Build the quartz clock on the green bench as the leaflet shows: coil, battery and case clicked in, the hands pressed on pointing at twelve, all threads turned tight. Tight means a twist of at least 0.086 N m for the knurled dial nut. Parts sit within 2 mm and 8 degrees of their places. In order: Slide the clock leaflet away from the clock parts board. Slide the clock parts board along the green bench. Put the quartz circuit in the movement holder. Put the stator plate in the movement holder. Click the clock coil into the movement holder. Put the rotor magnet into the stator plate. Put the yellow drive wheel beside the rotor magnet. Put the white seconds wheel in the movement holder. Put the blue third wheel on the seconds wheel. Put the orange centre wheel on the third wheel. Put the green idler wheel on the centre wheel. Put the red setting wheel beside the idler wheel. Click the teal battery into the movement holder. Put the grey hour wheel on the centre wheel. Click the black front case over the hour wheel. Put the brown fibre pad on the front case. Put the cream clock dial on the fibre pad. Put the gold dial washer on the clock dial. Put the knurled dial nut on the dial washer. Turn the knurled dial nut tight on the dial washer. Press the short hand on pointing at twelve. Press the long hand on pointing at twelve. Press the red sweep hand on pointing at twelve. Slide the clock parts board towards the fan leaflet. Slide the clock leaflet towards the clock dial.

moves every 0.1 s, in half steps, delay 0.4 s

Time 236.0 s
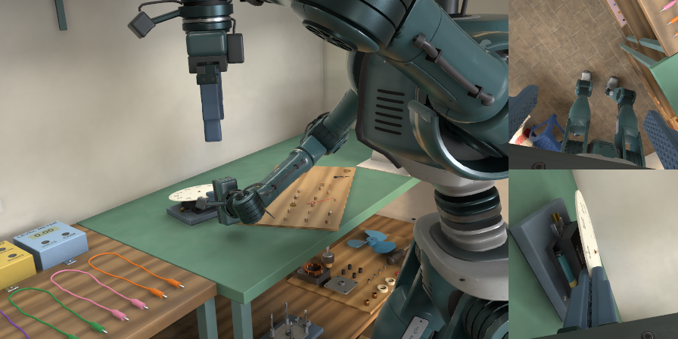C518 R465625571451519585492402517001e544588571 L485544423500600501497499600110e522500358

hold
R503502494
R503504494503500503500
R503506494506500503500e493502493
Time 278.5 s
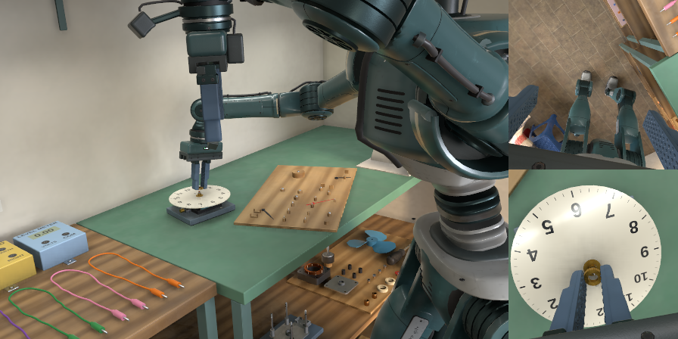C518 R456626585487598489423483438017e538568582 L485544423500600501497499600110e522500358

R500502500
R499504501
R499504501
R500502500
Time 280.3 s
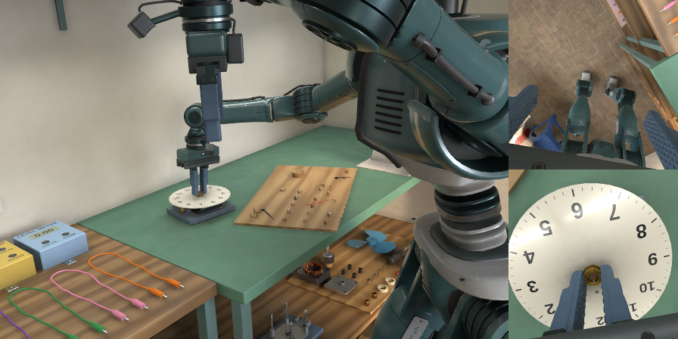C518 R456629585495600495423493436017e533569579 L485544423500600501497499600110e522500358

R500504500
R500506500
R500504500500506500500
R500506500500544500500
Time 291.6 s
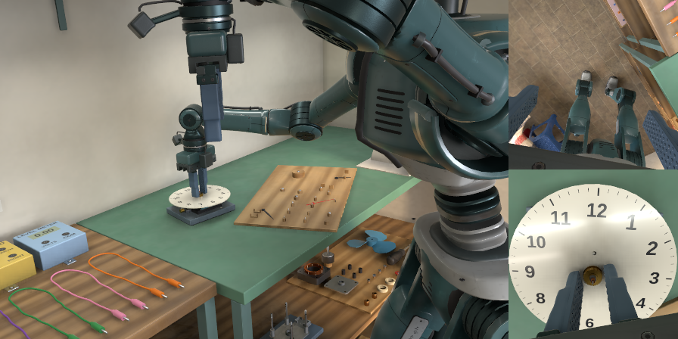C518 R456630585499600499548501588024e530578572 L485544423500600501497499600110e522500358

R500500500500386500500
R500500500500386500500
R500500500500386500500
R500500500500386500500
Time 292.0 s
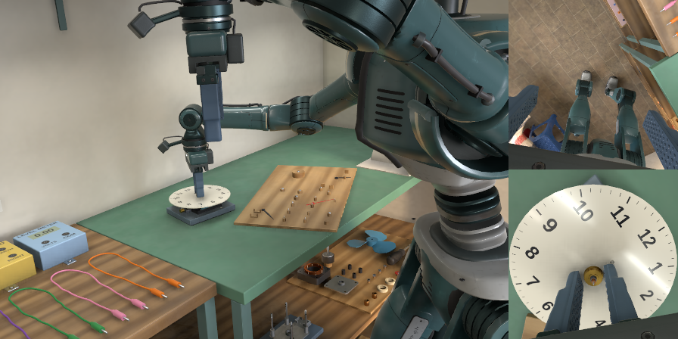C518 R456630585499600499465501594024e530575574 L485544423500600501497499600110e522500358

R500500500500386500500
R500500500500386500500
R500500500500386500500
R499500501500412500489
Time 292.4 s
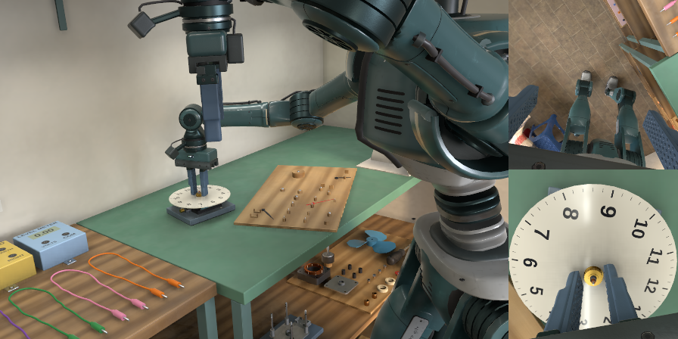C518 R456630585499600499410500544024e531572576 L485544423500600501497499600110e522500358

R500500500500458500500
hold
hold
R500502500500526500500
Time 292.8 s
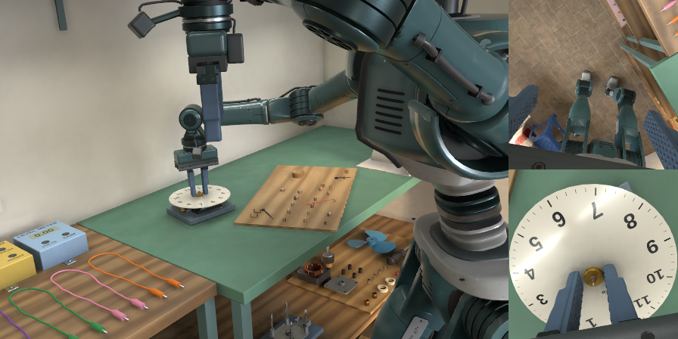C518 R456630585500600499413499451024e531570577 L485544423500600501497499600110e522500358

R500502500500572500500
R500502500500604500500
R500502500500614500500
R500502500500614500500e500504497
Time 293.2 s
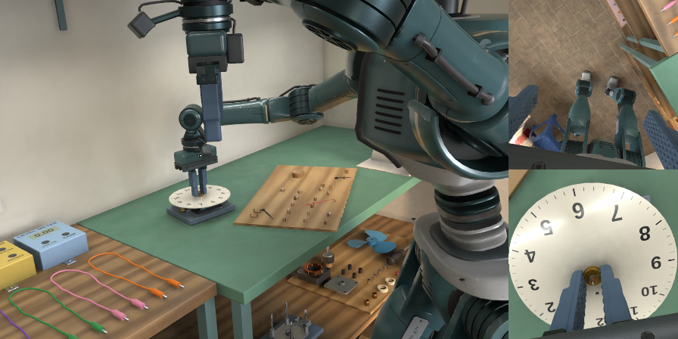C518 R456630585500600499424499436017e531569578 L485544423500600501497499600110e522500358

R500502500500614500500
R500502500500614500500
R500502500500616500500
R500502500499616501500
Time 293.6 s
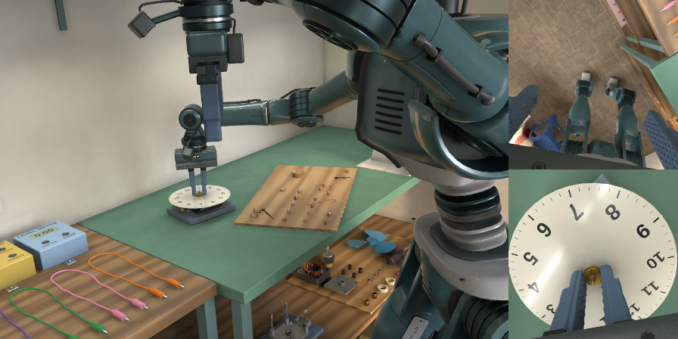C518 R456630585500600499400500498017e531571577 L485544423500600501497499600110e522500358

R500502500500614500500
R500502500500616500500
R500502500500616500500
R500502500500614500500
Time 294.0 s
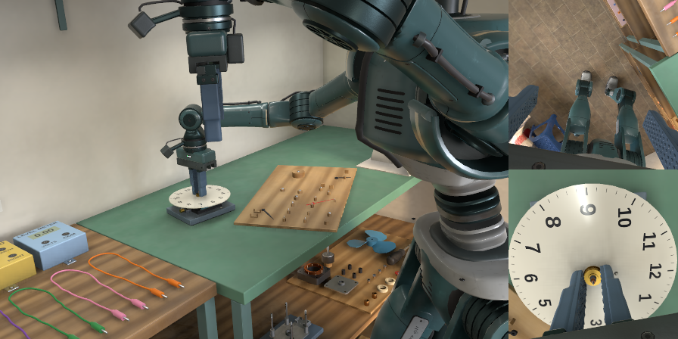C518 R456630585500600499433500575017e530573576 L485544423500600501497499600110e522500358

R500502500500614500500
R500502500500616500500
R500502500500616500500
R500502500500614500500
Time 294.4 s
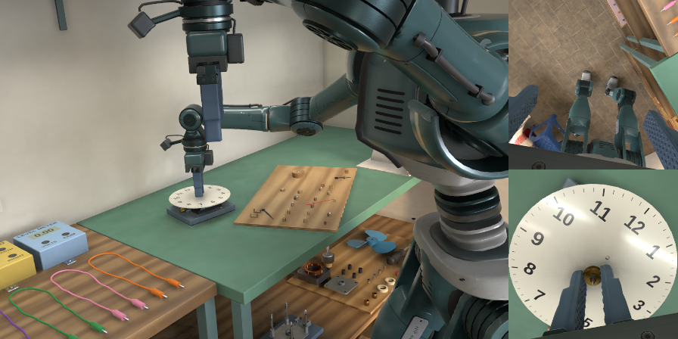C518 R456630585499600499503501600017e530576573 L485544423500600501497499600110e522500358

R500502500500614500500
R500502500500614500500
R500502500500616500500e497512486
R501502501500616500500
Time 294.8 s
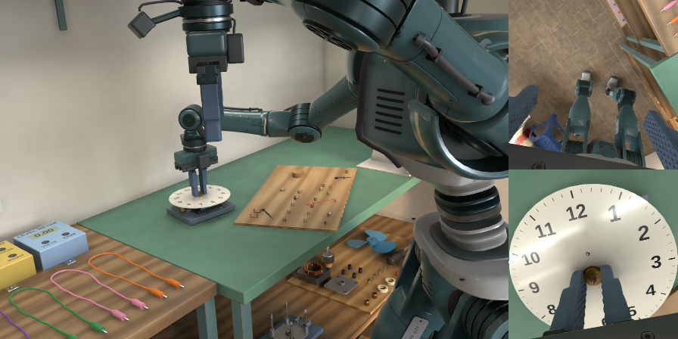C518 R456630585499600499578501562017e530580570 L485544423500600501497499600110e522500358

R501502501500614500500
R501502501500614500500
R501502501500614500500
R501502501500588500500
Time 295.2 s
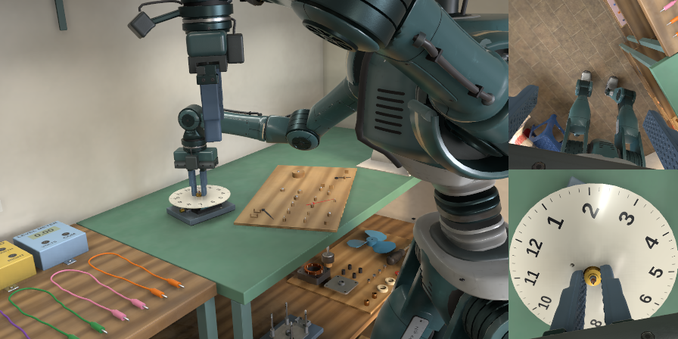C518 R456630585499600499595500470017e528583567 L485544423500600501497499600110e522500358

R501502501500544500500
hold
hold
R501502501500498497510
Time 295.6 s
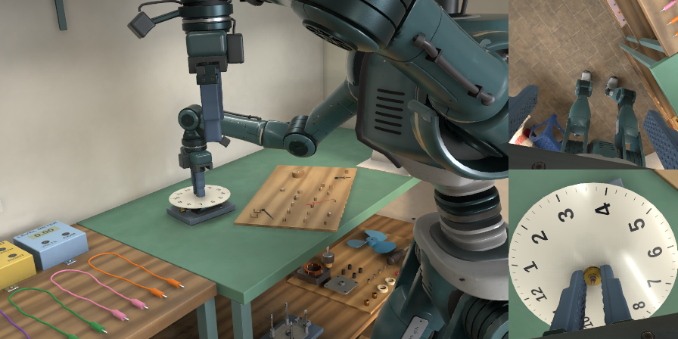C518 R456630585499600499539499408017e527586562 L485544423500600501497499600110e522500358

R501502501500498497507
hold
hold
R499500499501492501500
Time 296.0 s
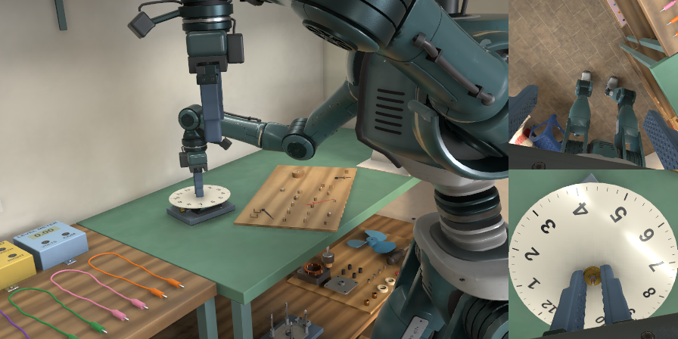C518 R456630585499600499520499402017e526587560 L485544423500600501497499600110e522500358

R499498499501456501500
R500498500500414500500
R497496497499394501500
R493496493497390503500e510484525
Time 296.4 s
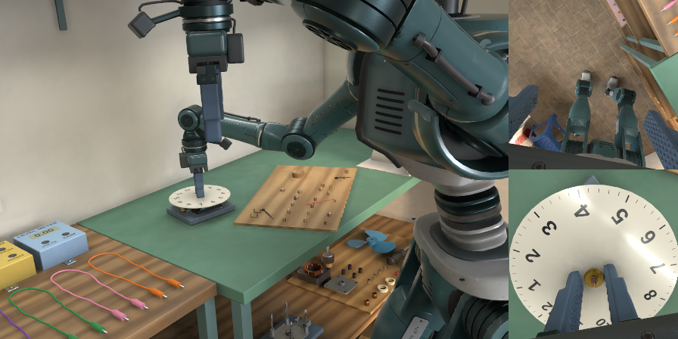C518 R456630586500600499521499402024e526586560 L485544423500600501497499600110e522500358

R490498488496388502500e507482522
R499500499500390500500e507482522
R500500500500392500500
R501500501500392500500
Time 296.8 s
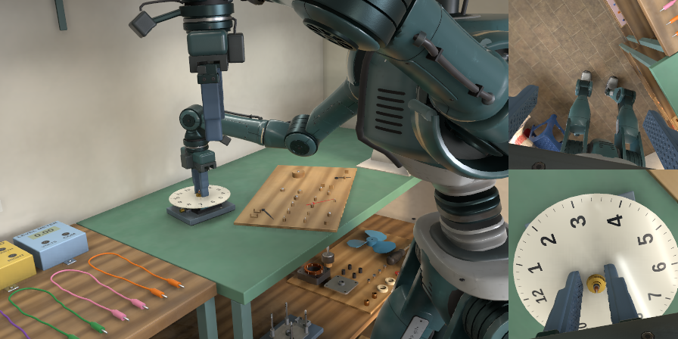C518 R457630587500600500566500425024e528585564 L486544424500600501497499600110e522500358

R500500500499392501500
R499498499499392501500
R500498500500392500500
R500500500500392500500
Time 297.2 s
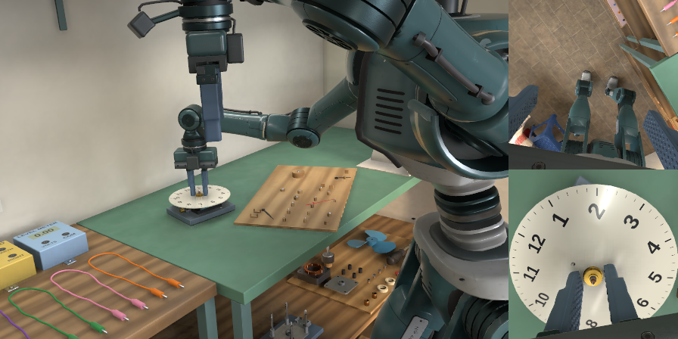C518 R456630585499600499599500489024e529581568 L485544423500600501497499600110e522500358

R500500500500392500500
R500500500500392500500
R499500501500392500500
R500500500500392500500
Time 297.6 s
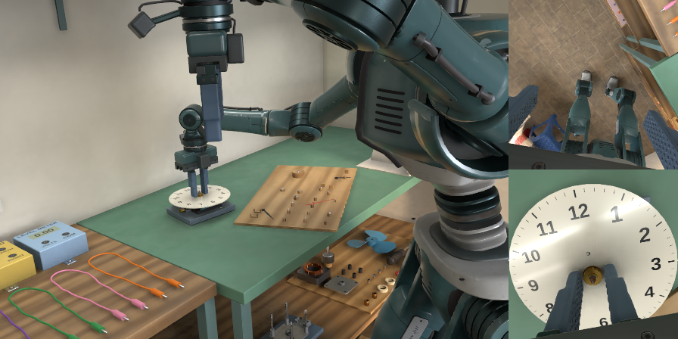C518 R456630585499600499569501572024e530578572 L485544423500600501497499600110e522500358

R500500500500392500500
R500500500500392500500
R500500500500392500500
R500500500500392500500
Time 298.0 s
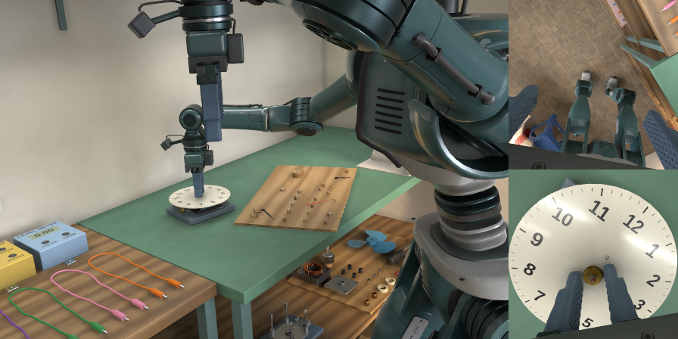C518 R456630585499600499505501600024e530575574 L485544423500600501497499600110e522500358

R500500500500392500500
R500500500500392500500
R500500500500392500500
R500500500500392500500
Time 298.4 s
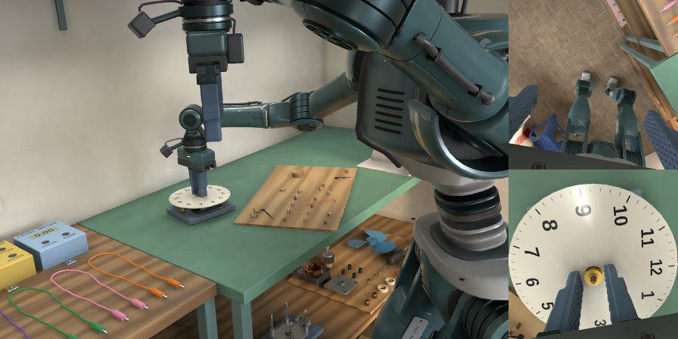C518 R456630585499600499423500564024e531573576 L485544423500600501497499600110e522500358

R500500500500392500500
R499502501500400500476
R500502500499438501500
R500500500499478501500
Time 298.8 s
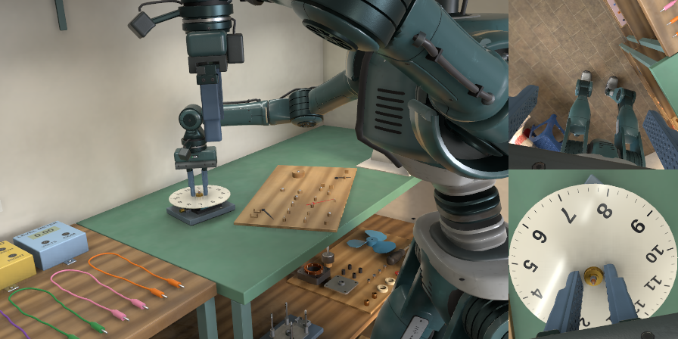C518 R456630585500600499401500488024e530571577 L485544423500600501497499600110e522500358

R500500500500496500500
hold
hold
R500500500500546500500
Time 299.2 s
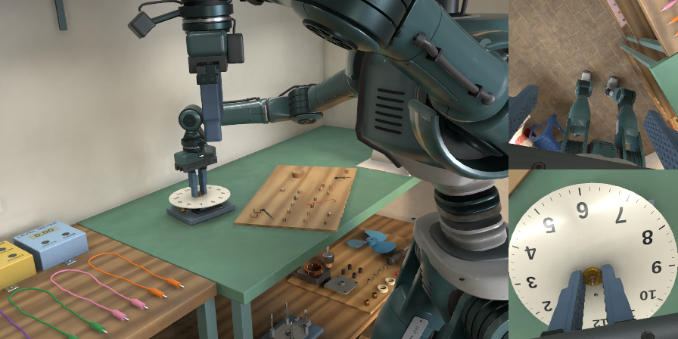C518 R456630585500600499430499429017e530569578 L485544423500600501497499600110e522500358

R500500500500592500500
R500500500501606499500
R500500500500606500500
R500500500500608500500e501504499
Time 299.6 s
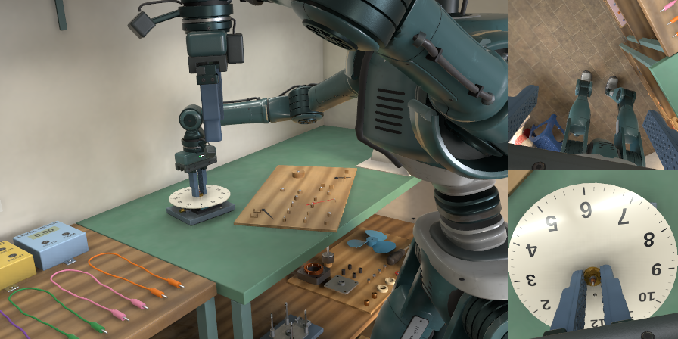C518 R456630585499600499428499430016e531569578 L485544423500600501497499600110e522500358

R500500500499608499500
R500500500499608499500
R500500500500608500500
R500500500501608499500
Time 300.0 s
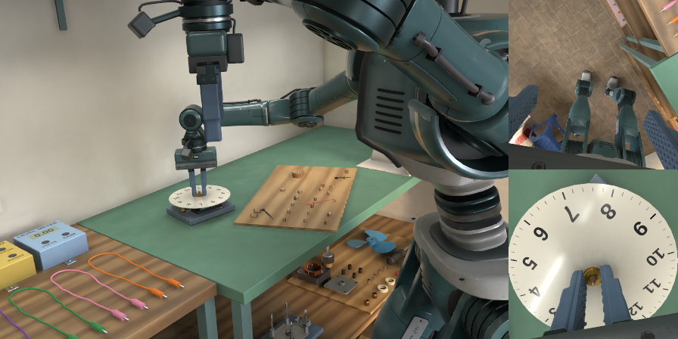C518 R456630585499600499400499503016e531571577 L485544423500600501497499600110e522500358

R500500500499608499500
R500500500499608499500
R500500500500604500500
R500500500500578500500
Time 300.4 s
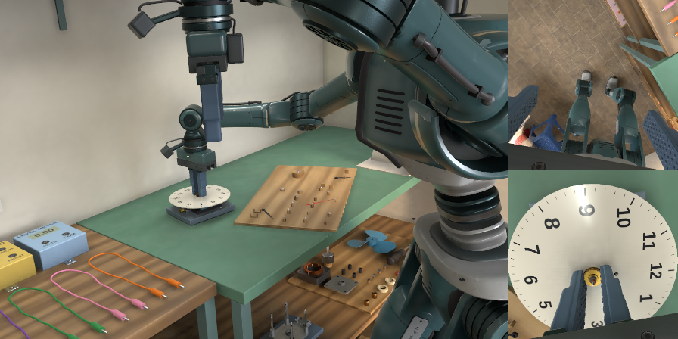C518 R456630585499600499434500575016e531573576 L485544423500600501497499600110e522500358

R500500500500550500500
R500500500500538500500
R500500500500536500500
R500500500500536500500
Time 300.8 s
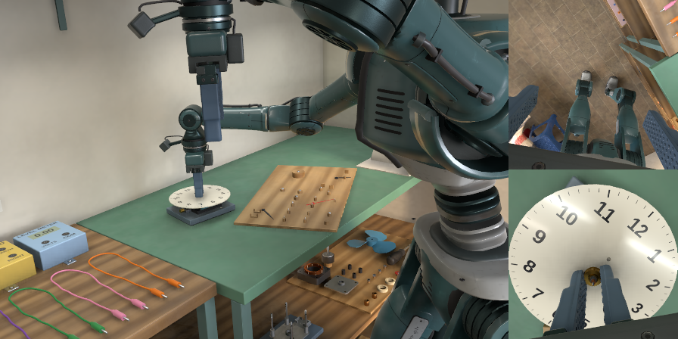C518 R456630585499600499505501600016e530575574 L485544423500600501497499600110e522500358

R500500500499540499500
R499500499499566499500
R499500499500588500500
R500500497499574501500
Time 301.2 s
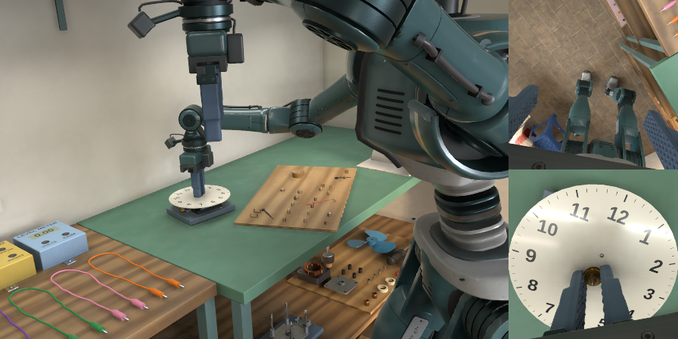C518 R456630585499600499534501594016e530577573 L485544423500600501497499600110e522500358

R500500497500550500500
R500500497500538500500
R500500500500488500500
hold
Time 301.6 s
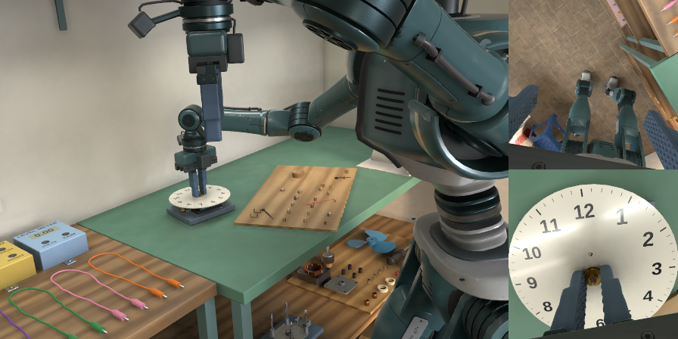C518 R456630585500600499571501570016e529578571 L485544423500600501497499600110e522500358

hold
hold
hold
R500500500500530500500
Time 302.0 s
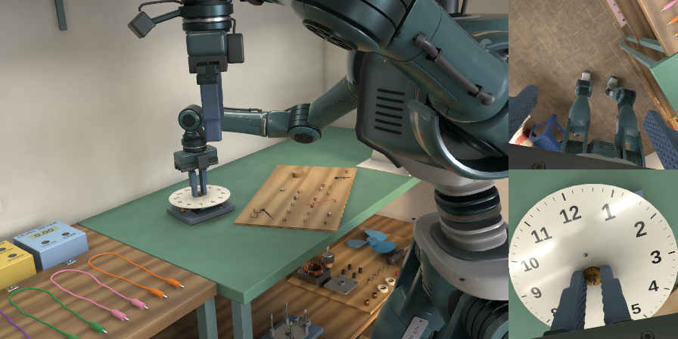C518 R456630585500600499581501558016e529579570 L485544423500600501497499600110e522500358

R500500500500560500500
R500500500500560500500
R500500500500542500500
R500500500500522500500
R500500500500508500500
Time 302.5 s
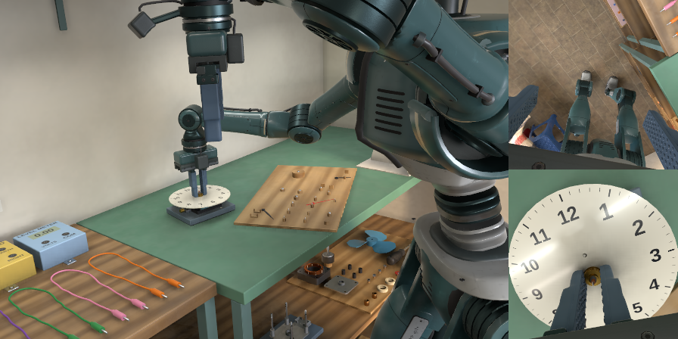C518 R456630585500600499589501546016e529580570 L485544423500600501497499600110e522500358

hold
hold
R500500500500500500510
R500500500500500500509
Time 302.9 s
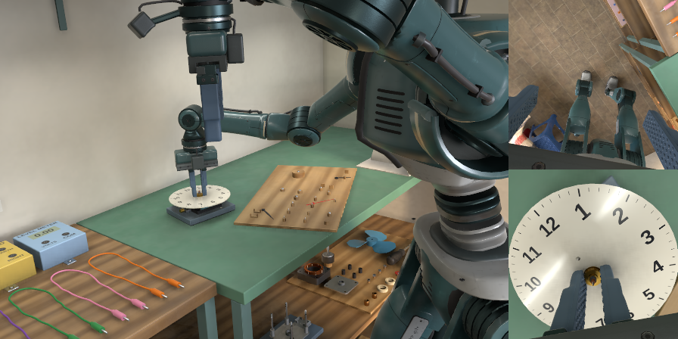C518 R456630585499600499598501522016e529581569 L485544423500600501497499600110e522500358

hold
hold
hold
hold
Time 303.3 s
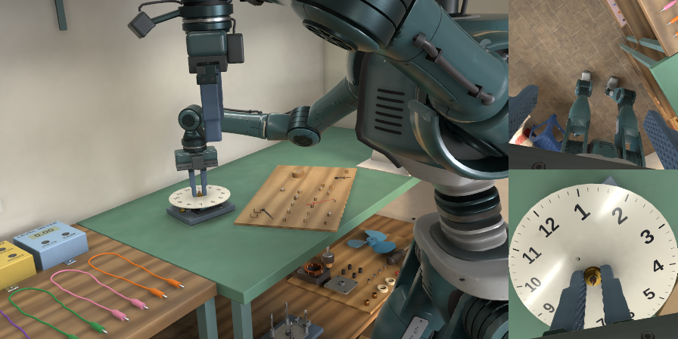C518 R456630585499600499598501521022e529581569 L485544423500600501497499600110e522500358

R500482500
R501464501500502500496
R516450509500512500500
R536450517500526500500
R568466532500538500500
R594486545499544499500e587508541
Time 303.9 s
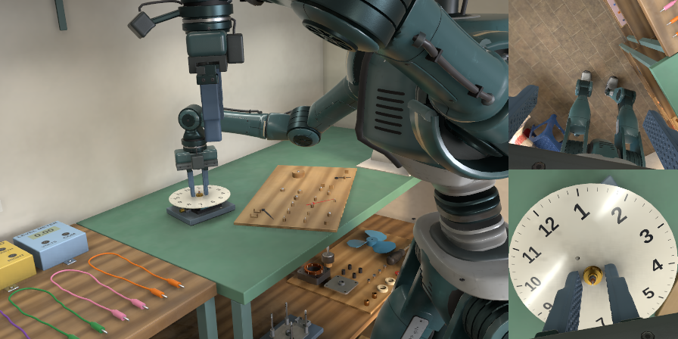C518 R456629585500600499598501521025e529581569 L485544423500600501497499600110e522500358

R609496553499548499500e610488554
R614500556500550500500e620472555
R616500554500552500500
R616500554499552499500
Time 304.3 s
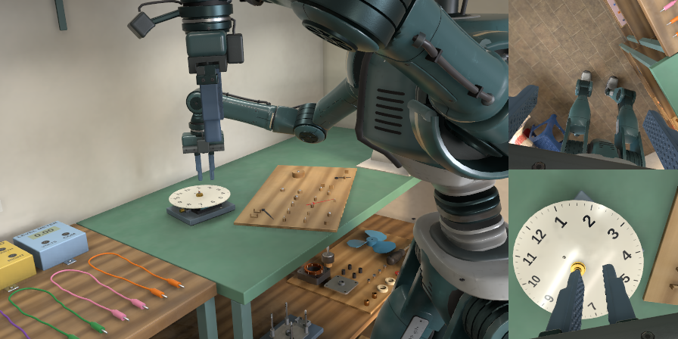C518 R464619589499600499600501504021e536580574 L485544423500600501497499600110e522500358

R617502556499552499500e598502503
R617504556500552497500e598490500
R617502556500552497500e589492492
R617502556499552499500e584494485
